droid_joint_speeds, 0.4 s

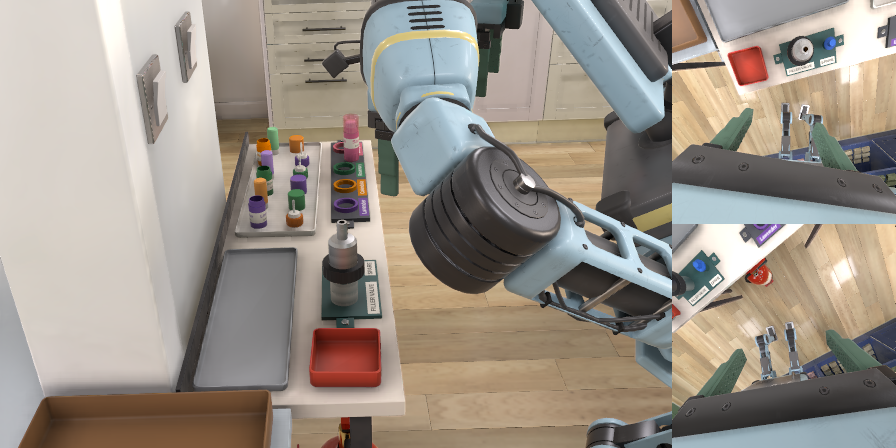R joints 163 31 -82 96 -52 111 -105, 412 -132 1131, 0 0 -100, 0 -100 0, 110. L joints 158 34 -84 93 -59 111 -121, 460 168 1101, -1 0 -100, -13 -99 0, 82. Torso joints 284. Base. Camera 255 940 1477, 31 -81 -49, -94 -34 -3

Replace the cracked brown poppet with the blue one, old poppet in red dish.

[0.00, 0.00, 0.00, 0.00, 0.00, 0.00, 0.00, 0.00, -0.27, -0.31, -0.05, -0.48, -0.35, -0.09, -0.54, 0.25, 0.000, 0.000, 0.000, 0.000]
